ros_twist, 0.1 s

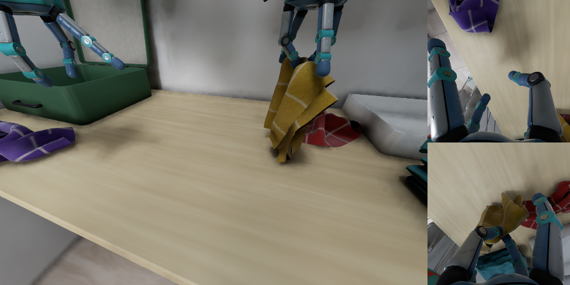R 476 -135 981, 1 1 -100, 0 -100 -1, 0, tips 0 0 121, 75 0 122, 0 13 121, -83 0 119. L 423 262 970, 0 0 -100, 98 18 0, 49, tips 0 31 123, 96 0 109, 0 -31 123, -95 0 109. Base. Head 2 34. Camera 166 3 1016, 83 3 -56, 4 -100 0

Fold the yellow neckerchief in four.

right_twist: {linear: {x: -0.013, y: 0.060, z: -0.092}, angular: {x: -0.05, y: 0.00, z: 0.00}}
right_gripper: {position: 0.000}
right_thumb: {thumb_x: 0.000, thumb_y: 0.000, thumb_z: 0.000}
right_index: {index_x: 0.000, index_y: 0.000, index_z: 0.000}
right_middle: {middle_x: 0.000, middle_y: 0.000, middle_z: 0.000}
right_ring: {ring_x: 0.000, ring_y: 0.000, ring_z: 0.000}
left_twist: {linear: {x: 0.000, y: 0.000, z: 0.000}, angular: {x: 0.00, y: 0.00, z: 0.00}}
left_gripper: {position: 0.048}
left_thumb: {thumb_x: 0.000, thumb_y: 0.000, thumb_z: 0.000}
left_index: {index_x: 0.000, index_y: 0.000, index_z: 0.000}
left_middle: {middle_x: 0.000, middle_y: 0.000, middle_z: 0.000}
left_ring: {ring_x: 0.000, ring_y: 0.000, ring_z: 0.000}
cmd_vel: {linear: {x: 0.000, y: 0.000}, angular: {z: 0.00}}
head: {pan: 0.00, tilt: 0.00}
